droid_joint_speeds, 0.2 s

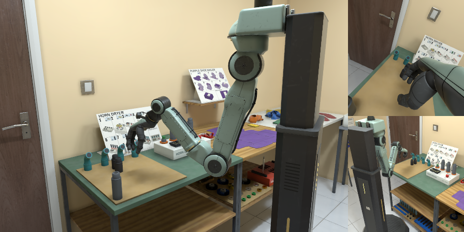R joints -9 9 129 -8 -99 30, 578 82 180, 10 21 -97, 94 -34 2, 44, tips 20 25 148, 31 88 150, 8 87 150, -13 48 80. Torso joints 609. Base. Camera -232 968 584, 54 -82 -21, -84 -55 -2

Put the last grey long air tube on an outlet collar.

[-0.64, -0.01, -0.06, -0.37, -0.03, 0.42, 0.62, 0.000, 0.000, 0.000, 0.000, 0.000, 0.000, 0.000, 0.000, 0.000, 0.000, 0.000, 0.000, 0.000, 0.000, 0.000, 0.00]
